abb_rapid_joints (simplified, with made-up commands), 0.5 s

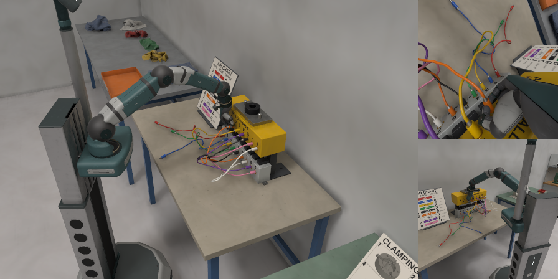R joints -33 56 65 46 -91, 635 336 1011, 50 -39 -77, -33 73 -59, 2, tips 19 35 105, 19 58 107, 6 46 62. Torso joints 749. Base. Camera 516 -1315 2060, 0 83 -56, 100 -1 -1
MoveAbsJ [-33.2,55.9,65.1,45.7,-91.3], v10, fine, tool0;
g_MoveTo 1.9;
Set_thumb [18.9,34.8,105.3];
Set_index [18.6,57.5,107.5];
Set_middle [6.4,45.7,62.3];
Set_torso [749.0];
Set_base [0.0,0.0,0.0];

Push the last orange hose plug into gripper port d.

MoveAbsJ [-33.3,54.1,68.3,44.0,-91.0], v30, fine, tool0;
g_MoveTo 0.0;
Set_thumb [18.8,43.7,102.5];
Set_index [20.5,45.5,100.5];
Set_middle [6.4,45.7,61.3];
